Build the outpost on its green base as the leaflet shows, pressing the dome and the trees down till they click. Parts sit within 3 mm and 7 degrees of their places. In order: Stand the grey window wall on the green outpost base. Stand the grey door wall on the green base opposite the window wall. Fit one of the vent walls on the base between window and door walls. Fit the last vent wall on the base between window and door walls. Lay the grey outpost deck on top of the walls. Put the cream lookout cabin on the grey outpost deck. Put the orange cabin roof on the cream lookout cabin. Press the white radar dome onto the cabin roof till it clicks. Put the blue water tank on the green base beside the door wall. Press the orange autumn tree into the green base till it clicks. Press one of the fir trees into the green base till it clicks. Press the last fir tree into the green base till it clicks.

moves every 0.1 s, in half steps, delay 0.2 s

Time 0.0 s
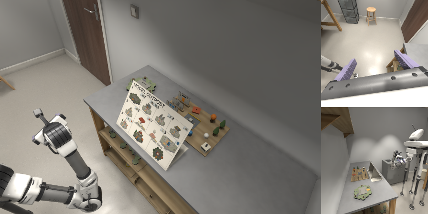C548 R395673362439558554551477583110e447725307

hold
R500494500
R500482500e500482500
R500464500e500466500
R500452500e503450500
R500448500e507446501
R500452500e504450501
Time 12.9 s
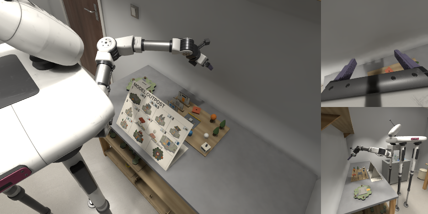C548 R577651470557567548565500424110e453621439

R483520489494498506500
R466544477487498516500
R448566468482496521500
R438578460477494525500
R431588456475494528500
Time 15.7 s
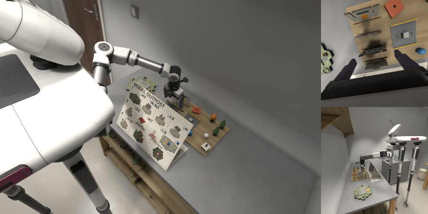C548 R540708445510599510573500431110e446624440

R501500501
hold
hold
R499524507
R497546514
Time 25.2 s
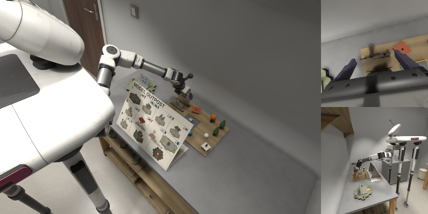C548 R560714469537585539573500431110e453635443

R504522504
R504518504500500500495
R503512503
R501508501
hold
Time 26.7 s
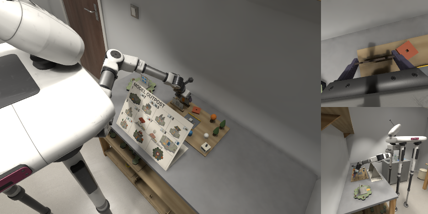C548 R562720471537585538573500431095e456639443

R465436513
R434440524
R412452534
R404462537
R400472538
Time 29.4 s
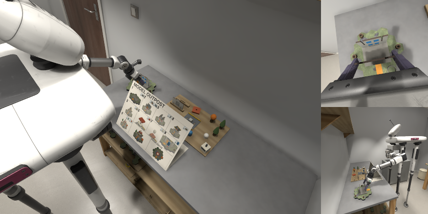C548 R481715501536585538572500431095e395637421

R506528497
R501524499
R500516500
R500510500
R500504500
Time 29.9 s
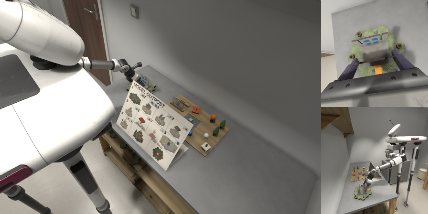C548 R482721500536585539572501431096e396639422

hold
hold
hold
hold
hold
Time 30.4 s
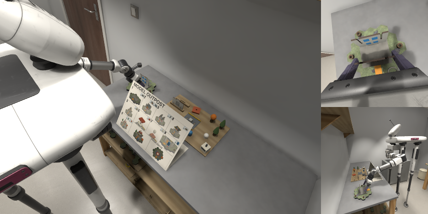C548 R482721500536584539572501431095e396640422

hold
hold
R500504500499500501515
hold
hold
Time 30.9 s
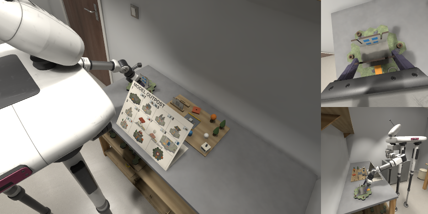C548 R482721500536585539572501431095e396640422

hold
R499496499
R496476496
R492452492500500500496
R491428480499500501500
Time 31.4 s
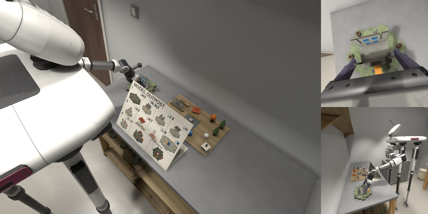C548 R481720500536585539572501431110e395639422

R499416467496500504500
R524434448490500510500e514432492
R551464429483500514500e540436511
R568486418479500518500e550462527
R572492417477500520500e551490537
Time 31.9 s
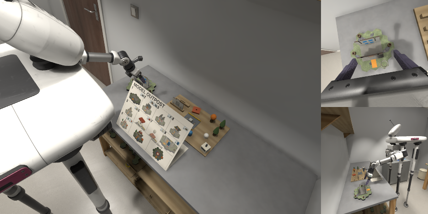C548 R487703487529590532573501431106e397624419

R569494417477500520500e557496540
R569496417477500520500e559508542
R571498415477500520500e568510542
R571500415477500520500e578502541
R569500417477500520500
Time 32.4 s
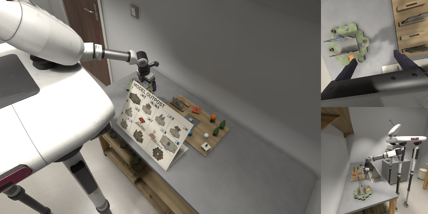C548 R505702465512598513573500431106e412623429

R569500417479500518500
R569504417480500520500
R569506417479500521500
R566514422479500518500
R558524431482500516500
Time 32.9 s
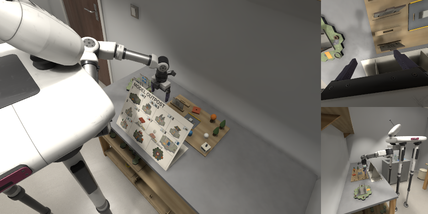C548 R521703446495600496573501432106e436622438

R535534456489500508500
R514540483
R501530499
R499514501500500500500
hold
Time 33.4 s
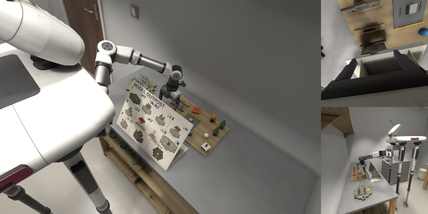C548 R529711436488599488573500432106e449628441

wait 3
R500500500
hold
hold
R497526500
R494548497499502501500
R493556496
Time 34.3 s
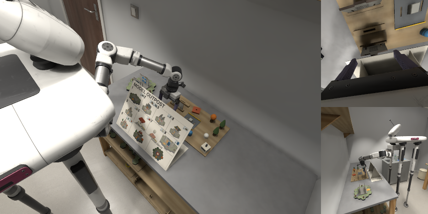C548 R529711436488599488573500432106e449628441

R496550496
R497540497
R499528499500500497495
R497516500
R499508499500500500500
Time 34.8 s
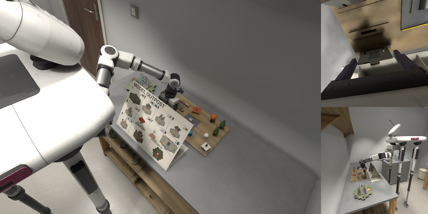C548 R528724436488598487572500431106e450635443

R501502499500500500495
hold
R500500500500500500495
hold
R500500500500500500495
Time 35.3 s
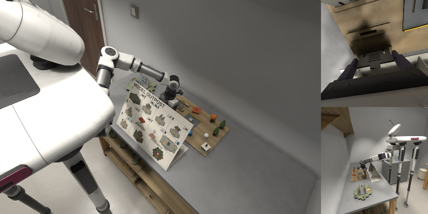C548 R528725435488598487572500431092e450635443

hold
hold
R500474500
R499448504500498500500
R486432520500488500500
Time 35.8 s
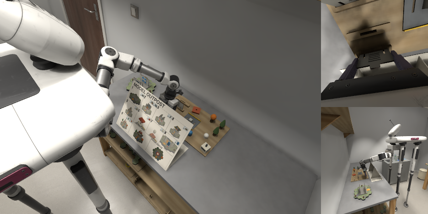C548 R528724435488598487572500431092e450634443

R475438537500476500500
R465452552500468500500
R462468558499464501500
R462476561499462501500
R462478561500462500500
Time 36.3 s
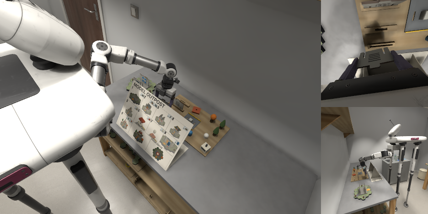C548 R521710445491598485585500448092e440627440

R460478562500462500500
R460478562501464501500
R460480562501464501500
R460482559500462500500
R459484561500462500500
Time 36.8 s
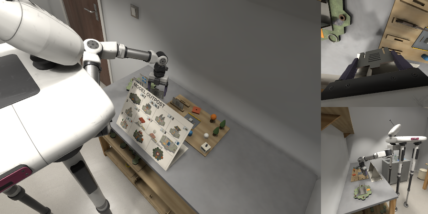C548 R511704461496598483598500479092e432624438

R460484562500464500500
R460484562500464500500
R462484561500462500500
R459486561501462501500
R460486562501462501500
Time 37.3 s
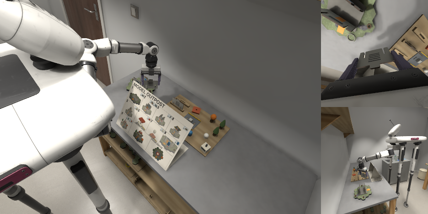C548 R501700477503598482599500513092e427623436

R460486562500464500500
R460488562500464500500
R460490562500462500500
R460490562500462500500
R460492562500462500500
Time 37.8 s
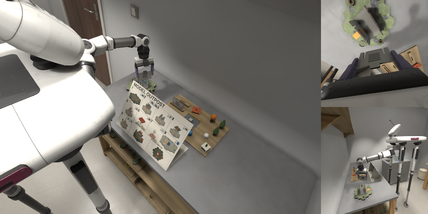C548 R489696495509598485587500549092e426624436

R462494561500464500500
R466504554501468501500
R472518545501474501500
R483530528501484501500
R494532511
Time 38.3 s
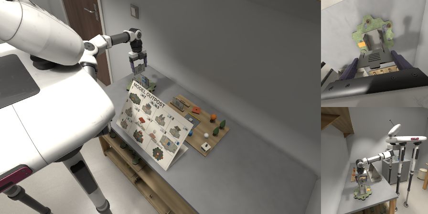C548 R481697508512598488571500570092e428628438

R500522500
R500512497
hold
R500502500499500499500
hold
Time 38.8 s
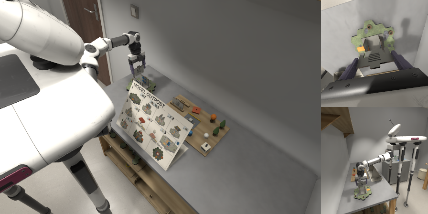C548 R480702509512599488569500572092e428631438

hold
hold
R499510501
R497520503501500499500
R499528501
R497528500
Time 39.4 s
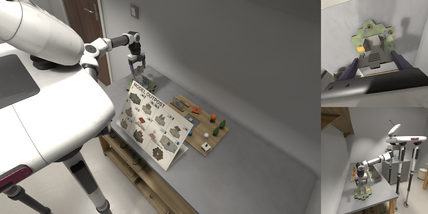C548 R480703509513598488569500572092e428632439

R500532500
R500536500
R500534500
R500530500
R500526500
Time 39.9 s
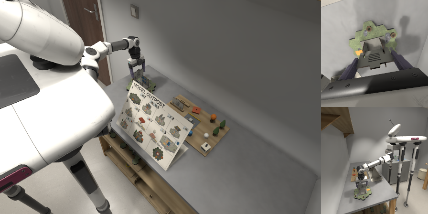C548 R480712509513598488569499572092e428636439

R500528500
R499532501
R499534501
R499526501
R500512500
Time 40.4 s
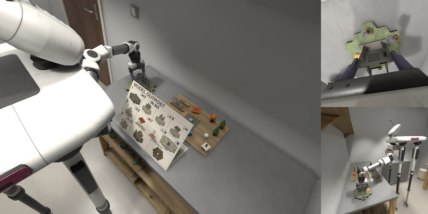C548 R480720509513598488569499572092e428641440

hold
R500502500
hold
hold
hold
R500502500500500500515
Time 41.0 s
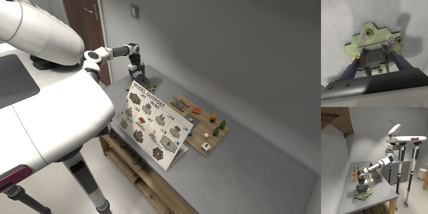C548 R480722509513598488569500572092e428641440

hold
hold
hold
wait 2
R499484501
R497456503
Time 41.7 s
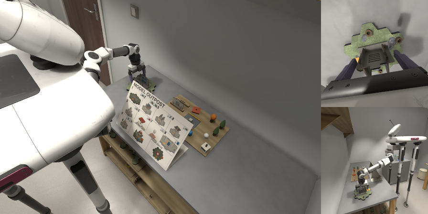C548 R480722509513598488569500572107e428641440

R499426501500502500500
R501404499501504501500
R516414487503514503500
R538448470507526504500
R555480459508536506500
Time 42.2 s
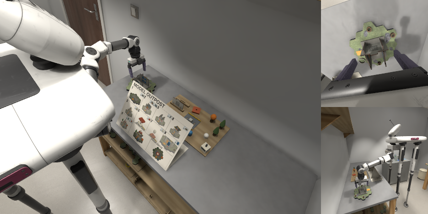C548 R481703508511599489574499567107e428632438

R559492455508538506500
R558494453508540506500
R558496453508538506500
R559496455510538504500
R559498455508538503500
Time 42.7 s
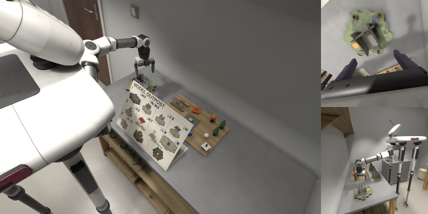C548 R495701497503600494591499541107e430625437

R559498455508538503500
R559500455508538503500
R559502455510538501500
R561502456511538500500
R561500456511538500500
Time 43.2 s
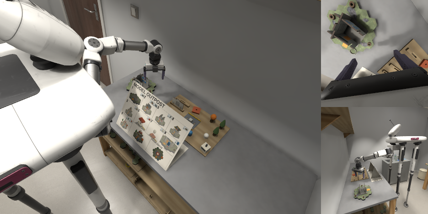C548 R512701485500600503600500504107e436621437

R562500455510538499500e521502504
R559502455510538499500e513524510
R559504455508538497500e514526511
R562506455510538496500e521514507
R564506456510538496500
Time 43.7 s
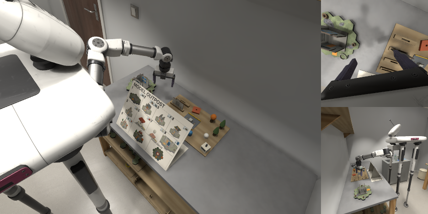C548 R526701474503599511596500473107e440623439

R562508455510538496500
R562506455508538494500
R561512453508538494500
R558518456508536494500
R547528467507528496500
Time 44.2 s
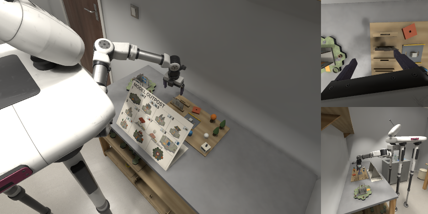C548 R544703461513598517579500439107e448624440

R524540484503514497500
R507538496
R499524499500500500500
R500508500
hold
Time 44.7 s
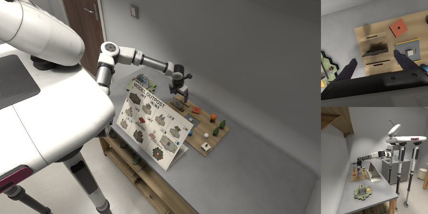C548 R549711458516597518573500432107e452629442

hold
hold
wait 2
R501524501
R503548503500502500500
R504556504
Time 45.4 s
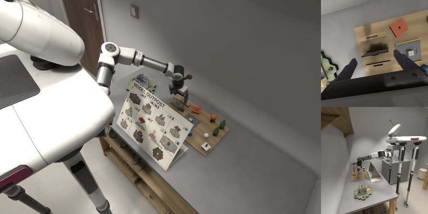C548 R549714458516597518573500432107e453630442

R504548504
R504536504
R503528503500500500495
R501516501
R500508500
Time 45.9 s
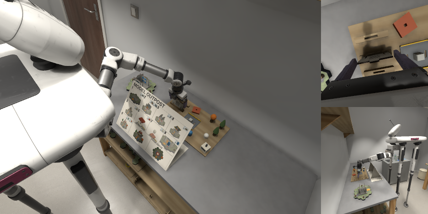C548 R550724459516597517572500431107e455636443

hold
R500500500500500500495
hold
R501500501500500500495
hold
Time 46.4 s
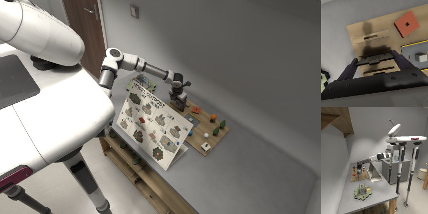C548 R550725459517597517572500431092e455637443

R500500500500500500495
hold
hold
R500474500
R497448503500498500500
R483434511500488500500
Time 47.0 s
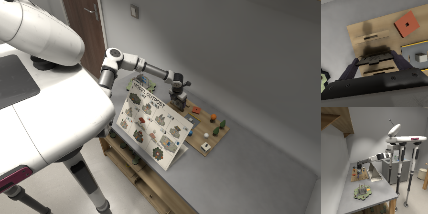C548 R550724459517597517572500431092e455636443

R467440521500476500500
R456454530500468500500
R452470534500464500500
R451478535500462500500
R451480535499462501500
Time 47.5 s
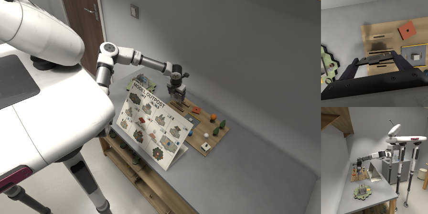C548 R543711464513597520583500445092e448627441

R449478534499462501500
R448480535500462500500
R449482534500464500500
R449484537500464500500
R451484535500462500500
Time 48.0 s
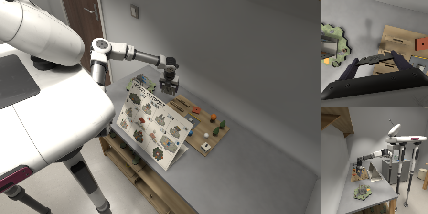C548 R530705473506597523597500477092e441622439

R449484534499462501500e475504497
R449484534500462503500e470520501
R449486534501462501500
R449486534500462500500
R448484533500464500500
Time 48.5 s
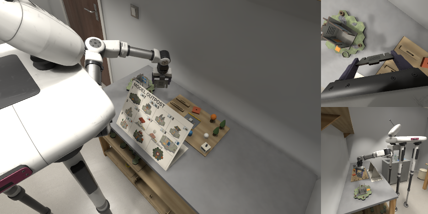C548 R516701483497597524599500514092e434623438

R449486534500464500500
R449488534500462500500
R451490533499462501500
R451488533500464500500
R451490533500464500500
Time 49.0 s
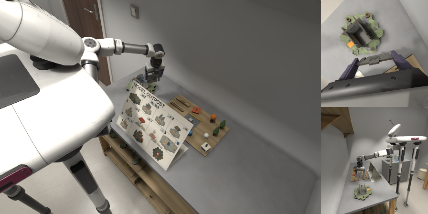C548 R502697492489597521589500546092e431621436

R451492533500462500500
R456504530500466500500
R463516523501472501500
R479528513
R493532504500494500500
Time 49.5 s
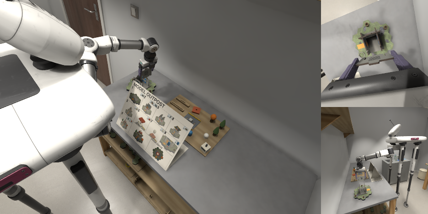C548 R490697499483597517570500571092e429622436

R500524500
R501512501
hold
hold
hold
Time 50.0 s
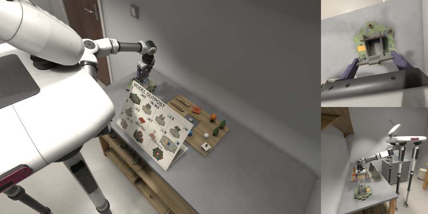C548 R490702500483597517569500573092e429624437

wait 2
R500508500501502501500
R501518501
R501524501501502501500
R501526501
R500532500
R499536501
